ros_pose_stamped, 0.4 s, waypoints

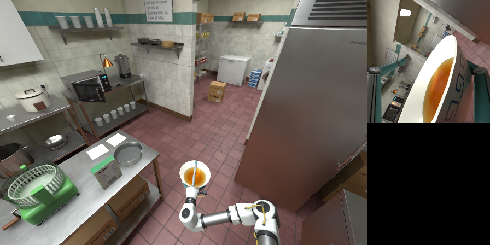R 691 -83 161, 98 -19 -4, -4 1 -100, 140, tips 0 -76 199, 66 38 200, -66 38 199. Base. Head 0 36. Camera 115 -5 984, 81 0 -59, 0 -100 0
pose: {position: {x: 0.6912, y: -0.0832, z: 0.1610}, orientation: {x: -0.458, y: 0.558, z: -0.534, w: 0.440}}
gripper: {position: 0.1395}
thumb: {thumb_x: 0.0000, thumb_y: -0.0760, thumb_z: 0.1992}
index: {index_x: 0.0663, index_y: 0.0378, index_z: 0.1998}
middle: {middle_x: -0.0659, middle_y: 0.0381, middle_z: 0.1994}
base: {forward: 0.0000, left: 0.0000, turn_left: 0.000}
head: {pan: 0.000, tilt: 0.630}

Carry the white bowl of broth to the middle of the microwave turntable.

pose: {position: {x: 0.6911, y: -0.0832, z: 0.1619}, orientation: {x: -0.459, y: 0.559, z: -0.532, w: 0.439}}
gripper: {position: 0.1244}
thumb: {thumb_x: 0.0000, thumb_y: -0.0766, thumb_z: 0.1992}
index: {index_x: 0.0603, index_y: 0.0348, index_z: 0.1998}
middle: {middle_x: -0.0615, middle_y: 0.0346, middle_z: 0.2009}
base: {forward: 0.0151, left: -0.0083, turn_left: 0.008}
